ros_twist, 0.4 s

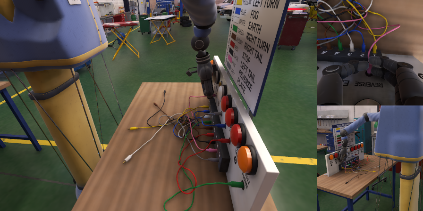R 735 -38 126, 24 1 -97, -2 100 0, 1, tips 0 -14 160, 15 5 159, -15 13 162. Base. Camera 624 -799 538, -16 83 -53, 99 16 -6

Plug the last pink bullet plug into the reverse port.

twist: {linear: {x: 0.018, y: -0.001, z: 0.000}, angular: {x: 0.02, y: -0.02, z: 0.00}}
gripper: {position: 0.000}
thumb: {thumb_x: 0.000, thumb_y: 0.000, thumb_z: 0.000}
index: {index_x: 0.000, index_y: 0.000, index_z: 0.000}
middle: {middle_x: 0.000, middle_y: 0.000, middle_z: 0.000}
cmd_vel: {linear: {x: 0.000, y: 0.000}, angular: {z: 0.000}}
